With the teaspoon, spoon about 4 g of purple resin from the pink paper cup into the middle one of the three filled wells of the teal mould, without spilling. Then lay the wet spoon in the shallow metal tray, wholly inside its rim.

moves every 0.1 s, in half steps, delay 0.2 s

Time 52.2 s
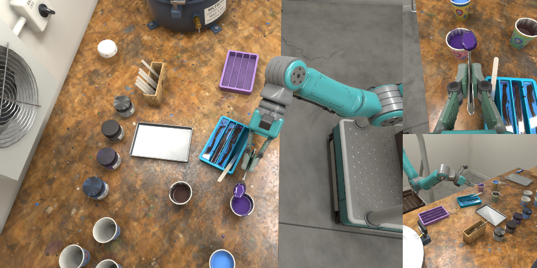C564 R519658305465554424408495539006

R474500593510502504500
R475518587508502503500
R479532574
R484534556
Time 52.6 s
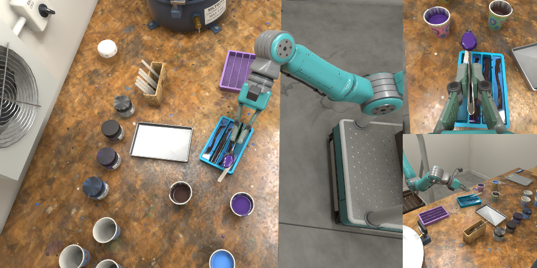C564 R513658324463558428408491539006

R489532543498500500500
R493524529496500499500
R497516518494502499500
R501506506
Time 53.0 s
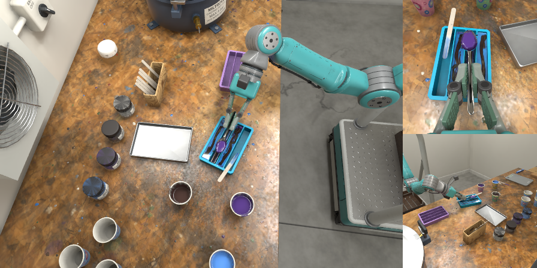C564 R509666336464558427408491539006

R502500502
hold
hold
R500490500517500509500
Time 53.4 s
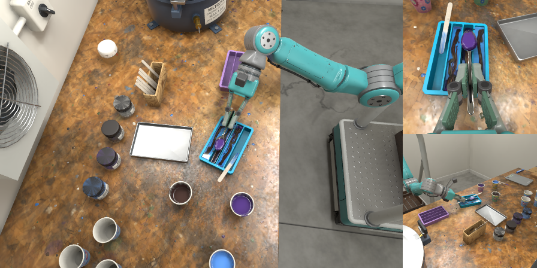C564 R509667338463557426409492540006

R500482502535500518500
R500476502549500525500
R502476502554500528500
R507474495558500530500
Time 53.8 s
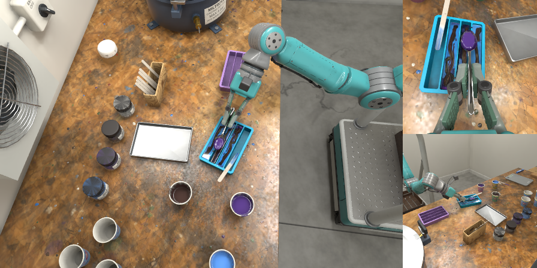C564 R508665338458565437410477537006

R510474488560500531500
R511476482560500531500
R514478478556500530500
R514482476552500527500
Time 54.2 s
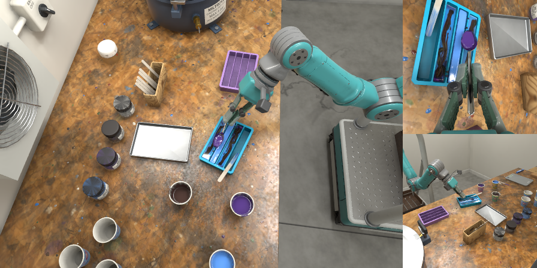C564 R509661337444575464417448522006

R512486478545500524500
R511492484531502518500
R508494491520502512500
R505496495511500506500
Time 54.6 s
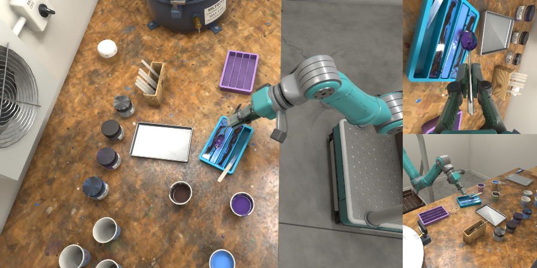C564 R512657332428569495431427495006

R503498496506500503500
hold
R502496500502500500500
R504496501
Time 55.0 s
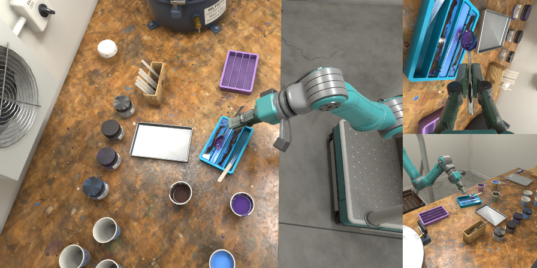C564 R512657331425566501434425490006

R504496499502500502500
hold
R502496498504500503500
hold
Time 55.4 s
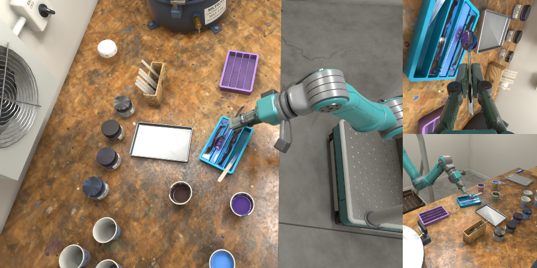C564 R513657330424565502435425489006

R502498500498500500500
R498500510481500491500
R493504519463500481500
R487512528446500470500
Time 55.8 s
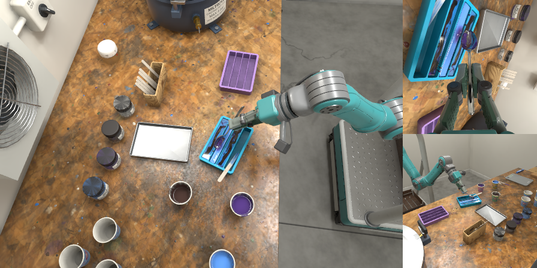C564 R513657330425566501435425490006

R487518530433498464500
R489522529424498460500
R490524523420500460500
R496524511426500461500
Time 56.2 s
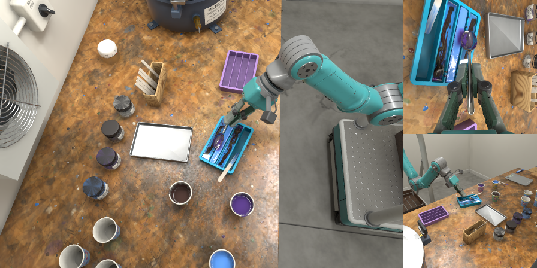C564 R510660336441575470419444518006

R500522500433500466500
R503516496449500475500
R503510496468500484500
R503502496485500491500
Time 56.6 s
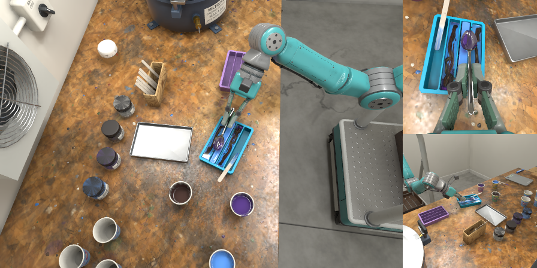C564 R508666337460562432409484539006

R502500498
hold
R502498500
hold
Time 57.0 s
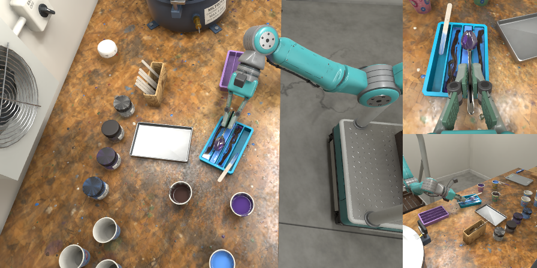C564 R508667337464557426408493540006

hold
hold
hold
hold
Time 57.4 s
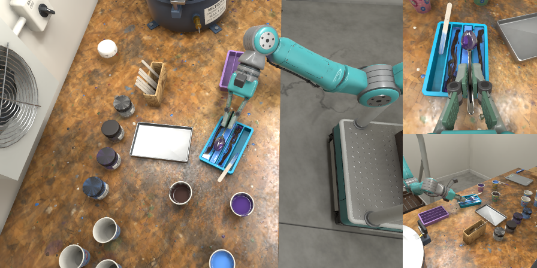C564 R508667337464557427408493540006

R507486485
R514474468
R522460441
R530452420
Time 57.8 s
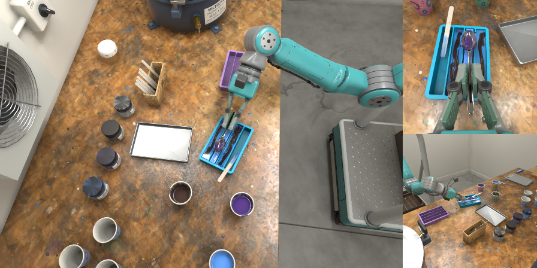C564 R509666335464557427408493540006

R535464401500498502500
R537482393
R536492395498498500500
R535494405
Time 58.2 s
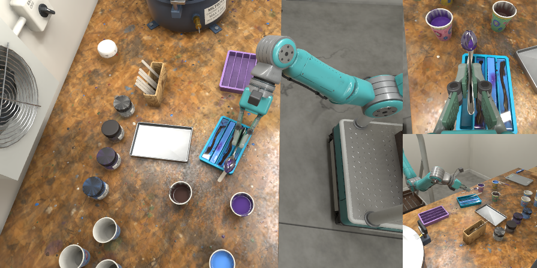C564 R516658316464557426408492539006

R526498431
R517498458
R507496481
hold
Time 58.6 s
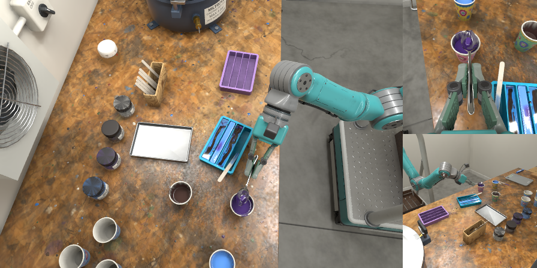C564 R522658298464557426408493539006

hold
hold
hold
hold
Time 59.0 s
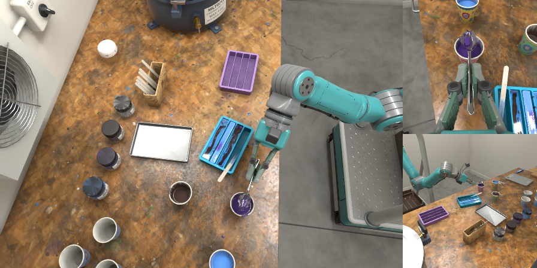C564 R522658296464557426408493539006

hold
R501498504
hold
hold
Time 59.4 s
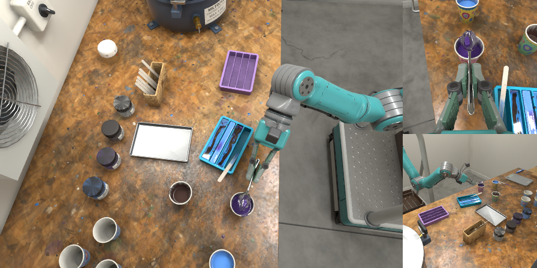C564 R522658296464557426408493539006

hold
R502496500517498493500
R500496498537498486500
R499492494548498492500
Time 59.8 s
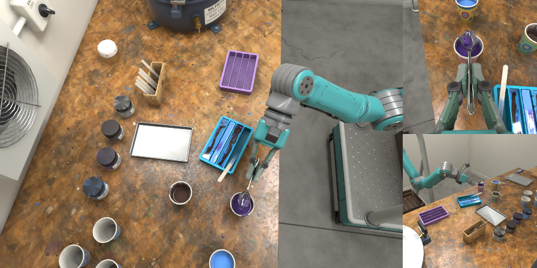C564 R522658297465558427408493538006

R500492490553496499500
R498492486557492500500
R497492483557490500500
R497496481550488503500
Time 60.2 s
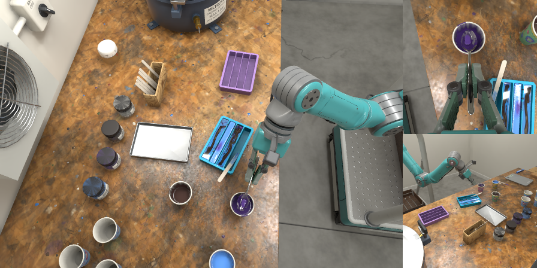C564 R521657295470583452406484532006

R497500481542488503500
R496500485530494501500
R500500488517498497500
R501498494
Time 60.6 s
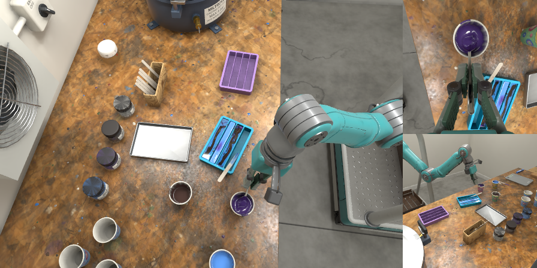C564 R520657291472594481405475516006

R500498502498502500500
R502494511484508499500
R507492517468512497500
R508498522450514495500
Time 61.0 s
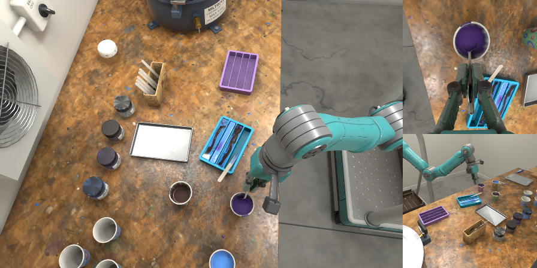C564 R519658290474595484404476517006

R508506524433514499500
R508512524424508505500
R509512520421504511500
R508508514435502513500
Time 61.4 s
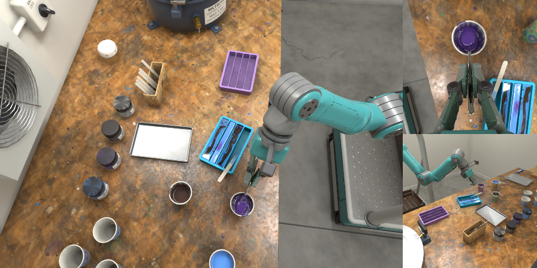C564 R521658295472582450407488534006

R505502507457500513500
R502494500485500506500
R500488498504500499500
R502488498509500497500
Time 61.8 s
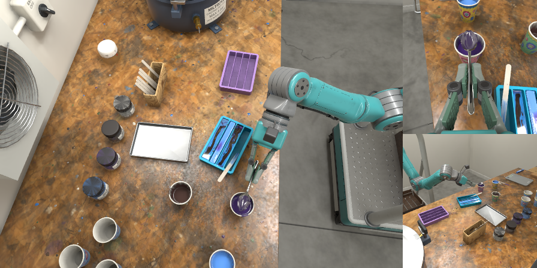C564 R522660297465554423408495538006

hold
R502496500
hold
R502498500
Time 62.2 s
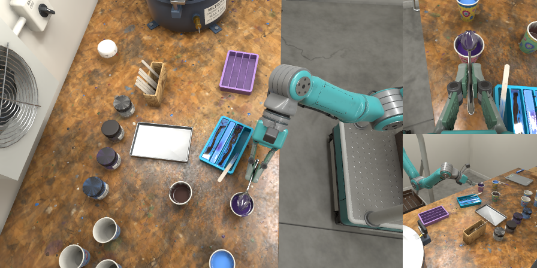C564 R522659297466557425408494538006

hold
R502498500
R502498498
hold
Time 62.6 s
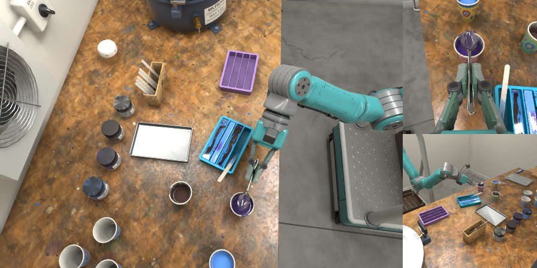C564 R522659297466557425408494538006

hold
hold
R502490500518500491500
R502486502535500486500
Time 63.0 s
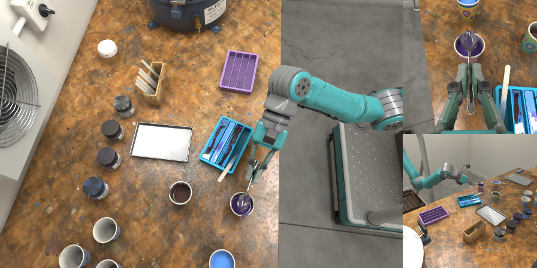C564 R522659296466557425408494538006

R500486498546498492500
R499490492553496497500
R497490483559492498500
R495492481561490498500
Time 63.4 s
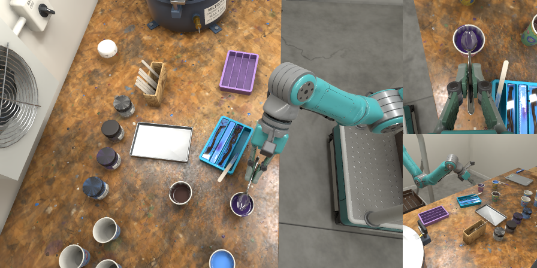C564 R521658296471577443407491535006

R496496479557488500500
R496500477549488500500
R497502481535492500500
R498502489519498497500
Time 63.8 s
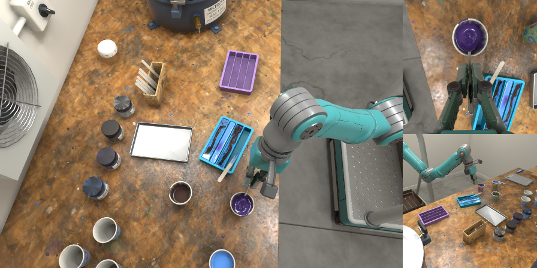C564 R520657292475594478404480521006

hold
R502498502498500502500
R505498507487502504500
R505498509479504503500
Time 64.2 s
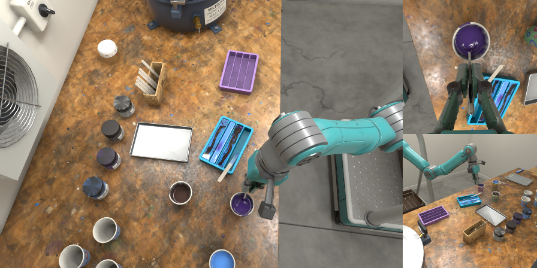C564 R519658289477597490404479516006

R506494513476508500500
R507492515472510497500
R507498519456512496500
R508506522437512499500
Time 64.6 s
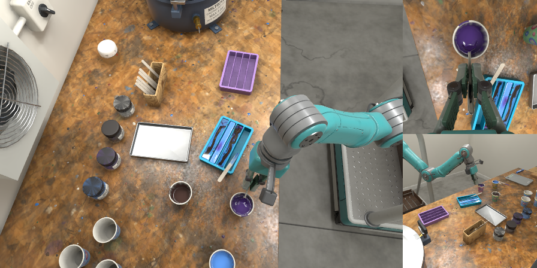C564 R520657291475594476405481524006

R508512522424508505500
R509512518423504511500
R508506514439502514500
R505502507459500511500
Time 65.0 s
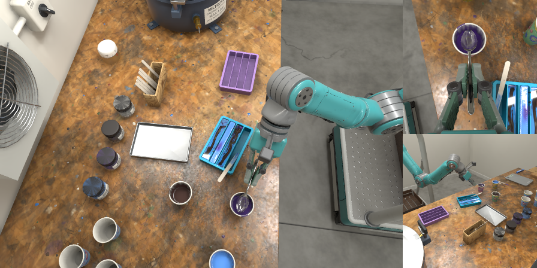C564 R521660295471572437407494536006

R502494500485500506500
R500488500504500499500
R500488498509500497500
hold
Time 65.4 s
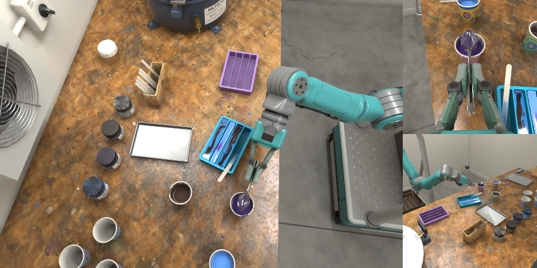C564 R522660296467554423408497538006

R502498500
hold
R502498500502500498500
R502494500519500493500
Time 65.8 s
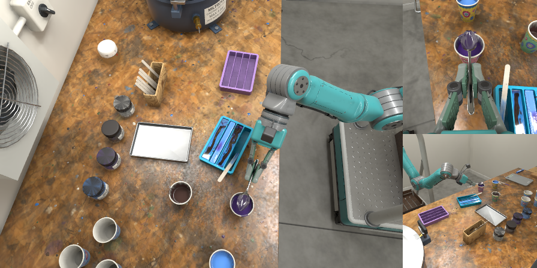C564 R521659297467557425407497538006

R500488500536498490500
R499486494548498494500
R500490490553496499500
R498492486557492502500
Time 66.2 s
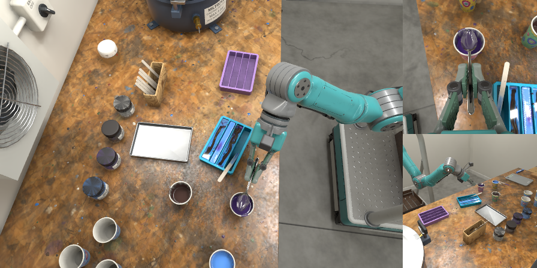C564 R521658296471571436407495536006

R497494483557490500500
R497496481551488501500
R497498481544488504500
R499502484530492501500
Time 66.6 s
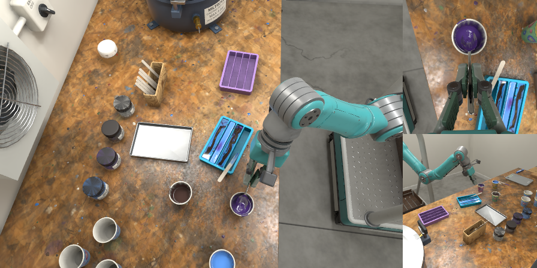C564 R520657293474591469405482525006

R498500487517498497500
R498500498503502496500
R501498504490506498500
R504500513472512497500
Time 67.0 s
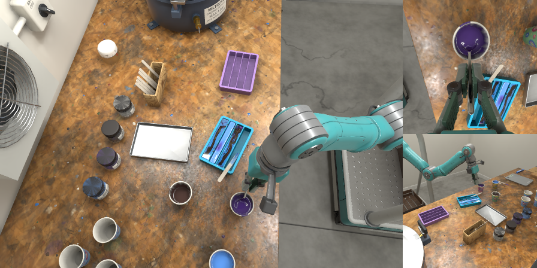C564 R519658290476596486404478517006

R507502515460514497500
R507504517456512498500
R506504515457508501500
R506504513461506501500
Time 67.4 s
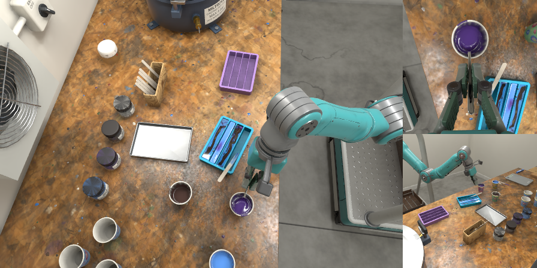C564 R520659292476591467405485529006

R506504511465504500500
R507496509476504498500
R505488507489502494500
R504486503
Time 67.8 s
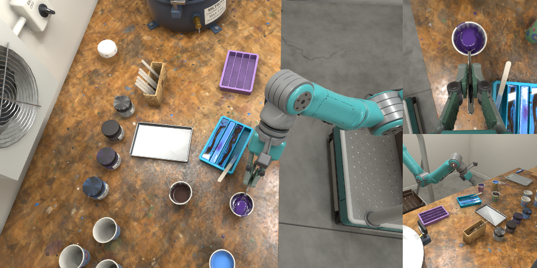C564 R521660295474579445407494536006

R502490502494500501500
R503502505476500510500
R504512511458500517500
R505510509458500517500
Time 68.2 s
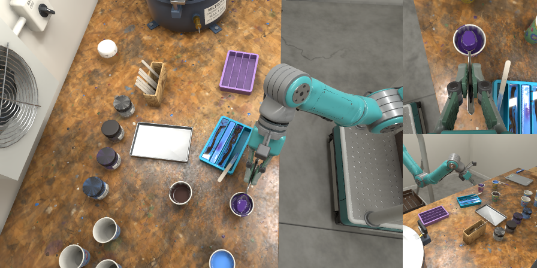C564 R521658295474575439407497537006

R503502505470500511500
R502494500489500504500
R502490500504500499500
hold
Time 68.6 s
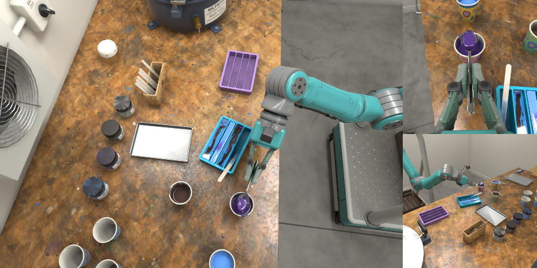C564 R521660297467555423407498538006

R502494500
hold
R502498500
R502498500502502500500
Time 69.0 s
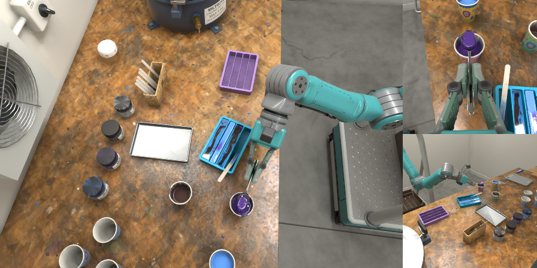C564 R521659297468557424407498537006

R502490498519500493500
R501480496541500485500
R499476494548500482500
R499482494542500483500
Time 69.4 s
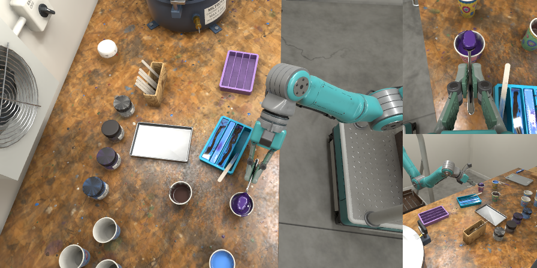C564 R521658296470566431407497537006

R501488496526500488500
hold
hold
R502498502
